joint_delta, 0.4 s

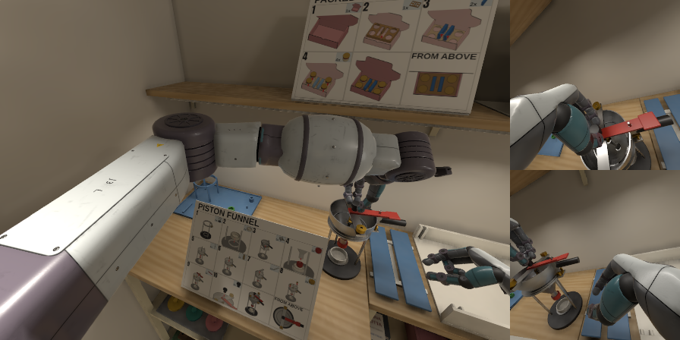R joints 58 100 -80 119 17 1 125, 516 -445 174, 27 71 -65, 93 -36 0, 10, tips 21 37 153, 23 80 154, 8 54 93. L joints 103 1 -93 92 55 -94 99, 646 -259 285, 1 1 -100, -99 -16 -1, 17, tips 22 -38 153, 30 -76 154, 5 -76 154. Torso joints 553. Base. Camera 137 10 696, 85 9 -52, 10 -99 0

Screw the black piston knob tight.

R497500504499500501501501t500500500i500500500m500500500 L490573504551501693244485t501480494i499512496m500507497 B500500500
